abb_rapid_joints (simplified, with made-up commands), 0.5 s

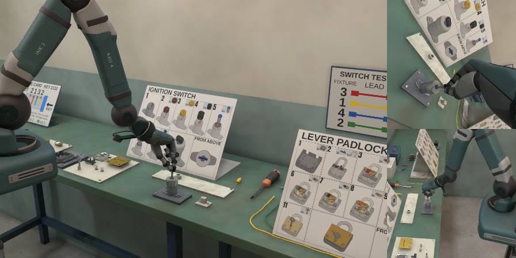R joints 18 28 139 -33 -34, 483 -147 109, 10 -39 -92, 99 14 5, 0, tips 15 41 124, 16 57 124, 6 45 63. Torso joints 721. Camera -310 -1100 650, 65 69 -32, 73 -68 -1
MoveAbsJ [18.4,27.8,139.4,-32.7,-33.6], v10, fine, tool0;
g_MoveTo 0.0;
Set_thumb [15.3,40.8,123.6];
Set_index [16.1,56.6,124.4];
Set_middle [6.1,45.0,62.8];
Set_torso [721.4];

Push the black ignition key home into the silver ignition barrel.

MoveAbsJ [18.2,28.7,139.0,-33.2,-33.6], v10, fine, tool0;
Set_thumb [16.0,48.8,120.7];
Set_index [16.8,49.8,122.1];
Set_middle [6.0,44.5,63.4];
